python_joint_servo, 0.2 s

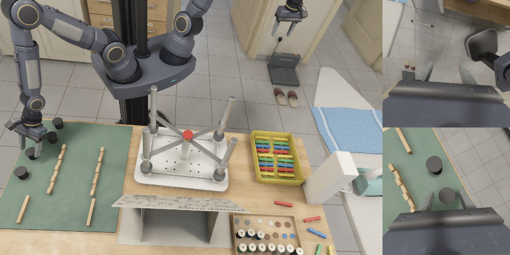R joints 89 30 14 113 1 -8 -25, 192 -633 59, 25 -40 -88, -85 -52 0, 62. L joints 13 9 -23 77 -13 83 -63, 365 505 383, 0 0 -100, -46 -89 0, 65. Torso joints 581. Base. Camera 981 -544 1061, -44 43 -79, 57 81 13
right.servo_j([1.554, 0.529, 0.248, 1.971, 0.014, -0.140, -0.435])
right.gripper.move(0.062)
left.servo_j([0.231, 0.152, -0.396, 1.342, -0.225, 1.453, -1.096])
left.gripper.move(0.065)
torso.move(0.581)
base.move(0.000, 0.000, 0.000)

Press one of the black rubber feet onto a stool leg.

right.servo_j([1.547, 0.580, 0.239, 1.953, 0.008, -0.174, -0.439])
